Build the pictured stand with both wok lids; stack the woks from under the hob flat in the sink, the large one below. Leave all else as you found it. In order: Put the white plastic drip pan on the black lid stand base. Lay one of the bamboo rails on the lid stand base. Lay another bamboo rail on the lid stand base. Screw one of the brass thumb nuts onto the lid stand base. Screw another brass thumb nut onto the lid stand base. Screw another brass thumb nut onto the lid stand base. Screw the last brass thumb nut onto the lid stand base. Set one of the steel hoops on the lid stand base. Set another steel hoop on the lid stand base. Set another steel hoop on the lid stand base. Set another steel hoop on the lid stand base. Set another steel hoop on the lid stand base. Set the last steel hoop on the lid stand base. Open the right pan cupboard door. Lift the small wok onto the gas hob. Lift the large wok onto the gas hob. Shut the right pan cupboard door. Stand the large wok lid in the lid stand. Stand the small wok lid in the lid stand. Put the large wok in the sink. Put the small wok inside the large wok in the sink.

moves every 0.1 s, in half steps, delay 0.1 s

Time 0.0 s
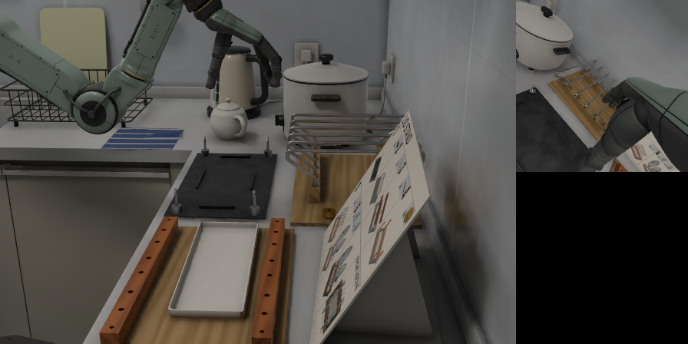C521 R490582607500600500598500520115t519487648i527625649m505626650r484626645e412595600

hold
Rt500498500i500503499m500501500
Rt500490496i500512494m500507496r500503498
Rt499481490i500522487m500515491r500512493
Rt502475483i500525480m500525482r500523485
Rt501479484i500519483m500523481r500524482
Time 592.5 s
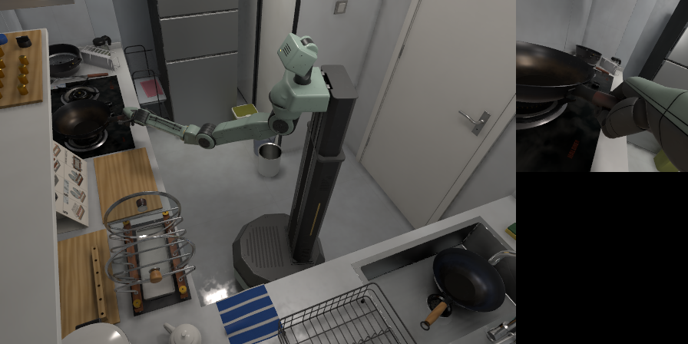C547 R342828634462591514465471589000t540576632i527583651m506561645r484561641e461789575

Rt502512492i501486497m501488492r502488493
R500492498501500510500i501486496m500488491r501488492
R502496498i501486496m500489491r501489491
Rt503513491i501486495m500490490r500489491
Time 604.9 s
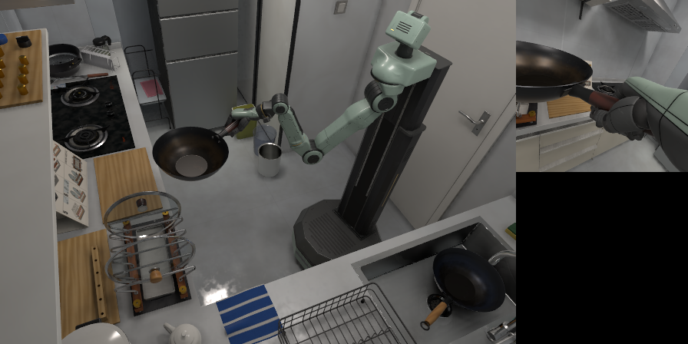C547 R491770555462589474410471534000t547575633i526552634m507538587r488538578e586802569

R576504464493466507500
R572508464493468507500
R570510463493468505500
R569510461491468505500
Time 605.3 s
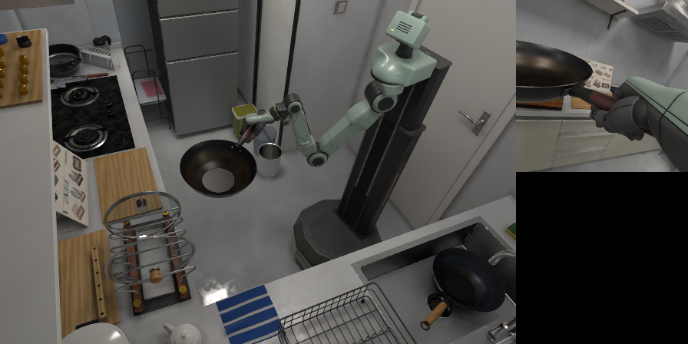C547 R508772548469590470405471511000t547575633i526552634m507538587r488538578e593807570

R569512461489466505500
R567512461490466503500
R565512461490468503500
R563514458488468503500
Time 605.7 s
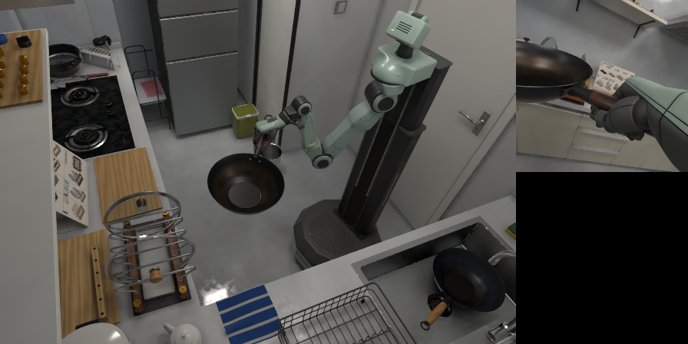C547 R523776539477592468405471487000t547575633i526552634m507538587r488538578e599811570

R563516460488468501500
R563516460488466499500
R563516460486466499500
R563516460484468498500
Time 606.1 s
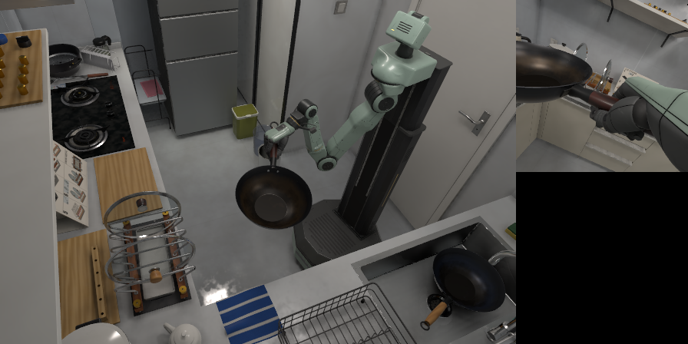C547 R536780530485593466411473464000t547575633i526552634m507538587r488538578e606814570

R563516460484468496500
R563518460485468494500
R563518460485466494500
R565518461485466494500
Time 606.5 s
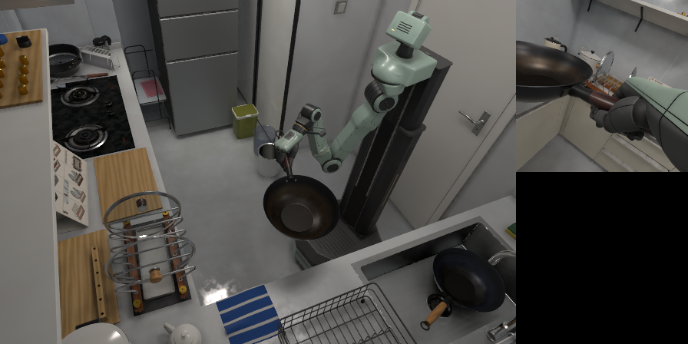C547 R550784522494593465421474444000t547575633i526552634m507538587r488538578e612817569

R565518461485468494500
R567518459485468492500
R569518459483468490500
R571518459483466490500
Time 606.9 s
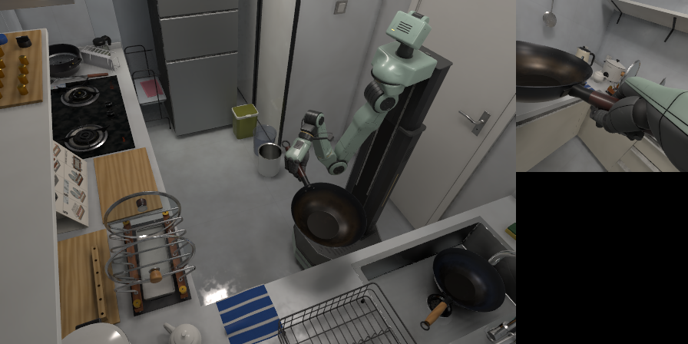C547 R564789513503594465437475427000t547575633i526552634m507538587r488538578e619819568

R573520460485466490500
R575520458485468490500
R577520458485468490500
R579520458487466489500
